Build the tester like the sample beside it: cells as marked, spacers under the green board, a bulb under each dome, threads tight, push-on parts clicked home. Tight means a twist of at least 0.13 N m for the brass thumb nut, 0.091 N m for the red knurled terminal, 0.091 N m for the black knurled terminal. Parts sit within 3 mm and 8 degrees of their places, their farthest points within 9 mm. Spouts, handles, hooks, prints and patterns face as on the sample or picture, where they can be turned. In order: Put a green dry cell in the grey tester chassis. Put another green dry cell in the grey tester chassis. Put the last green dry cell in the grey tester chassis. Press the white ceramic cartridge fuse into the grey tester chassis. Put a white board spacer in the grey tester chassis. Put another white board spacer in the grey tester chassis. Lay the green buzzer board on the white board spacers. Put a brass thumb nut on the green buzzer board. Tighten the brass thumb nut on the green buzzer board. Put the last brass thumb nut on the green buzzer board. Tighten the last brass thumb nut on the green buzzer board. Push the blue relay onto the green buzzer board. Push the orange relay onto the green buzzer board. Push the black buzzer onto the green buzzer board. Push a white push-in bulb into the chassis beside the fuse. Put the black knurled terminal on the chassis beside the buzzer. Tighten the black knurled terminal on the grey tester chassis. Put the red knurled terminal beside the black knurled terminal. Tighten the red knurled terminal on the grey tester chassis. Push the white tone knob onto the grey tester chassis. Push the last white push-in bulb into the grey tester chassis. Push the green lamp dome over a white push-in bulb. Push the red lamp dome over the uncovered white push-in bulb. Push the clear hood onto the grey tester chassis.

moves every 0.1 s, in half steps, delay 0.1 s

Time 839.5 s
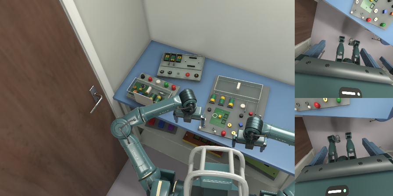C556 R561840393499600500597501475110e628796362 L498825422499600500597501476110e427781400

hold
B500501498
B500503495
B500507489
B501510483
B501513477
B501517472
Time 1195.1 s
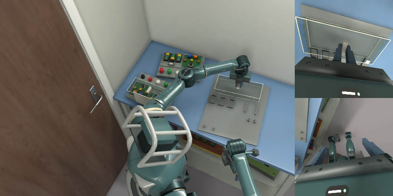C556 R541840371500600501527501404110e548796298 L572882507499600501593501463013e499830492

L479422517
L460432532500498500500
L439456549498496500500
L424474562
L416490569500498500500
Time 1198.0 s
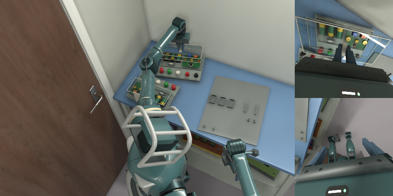C556 R541840371500600501527501404110e548796298 L494865571499600500596501474013e451823511

L500532498
L500544500
L500548500
L500546500
L500536500
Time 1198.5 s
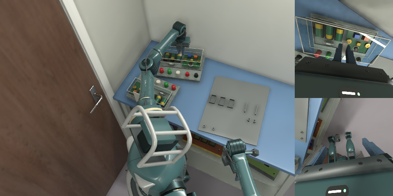C556 R541840371500600501527501404110e548796298 L494875571499600500596501474013e449825511

L498524500
L500516498
L500514500
hold
L500506500500500500500
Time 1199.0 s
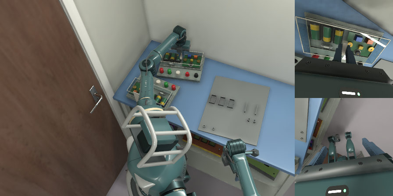C556 R541840371500600501527501404110e548796298 L494881571499600500596501474013e448827511

hold
hold
hold
L500512502
L500516502
L500520502
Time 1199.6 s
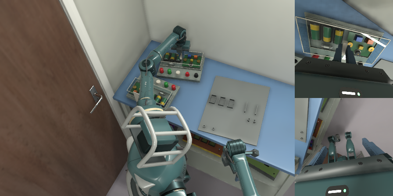C556 R541840371500600501527501404110e548796298 L494881570499600501596501474013e448827511

L502524502
L502530502
L502534502
L502540502
L502506504
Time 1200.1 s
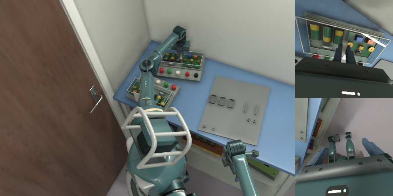C556 R540840371500600501527501404110e548796298 L494881570499600501596501474013e449827511

hold
L502506502
hold
hold
hold
L502502500
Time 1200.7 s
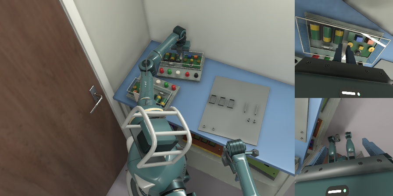C556 R540840371500600501527501404110e548796297 L494881570499600501596501474013e448827511

L502500500
hold
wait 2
L502500500500500500510
L502500500500500500506
hold
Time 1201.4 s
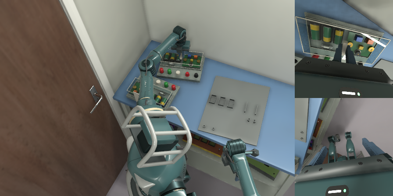C556 R541840371500600501527501404110e548796298 L494881570499600501596501474016e448827511

hold
L498494500
L498484500
L500462500500500500540
L500438500500500500540
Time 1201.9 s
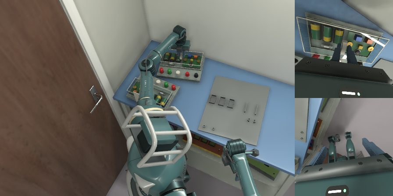C556 R541840371500600501527501404110e548796298 L494880571499600501596501474019e448827511

L497420490500500500540
L492414471
L483422449
L474438424
L469454414
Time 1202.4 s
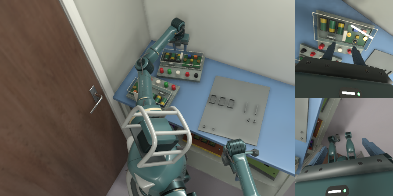C556 R541840371500600500527501404110e548796298 L492860565499600501596501474056e442823511

L471468416
L478480431
L485490453
L491496473
hold
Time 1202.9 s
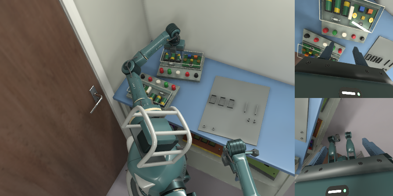C556 R541840371500600501527501404110e548796298 L486852546499600502596501474060e426822508

hold
hold
L500500500
hold
hold
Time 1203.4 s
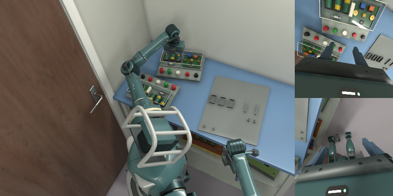C556 R541840371500600501527501404110e548796298 L485852545499600501597501474060e425822508

hold
hold
hold
hold
hold
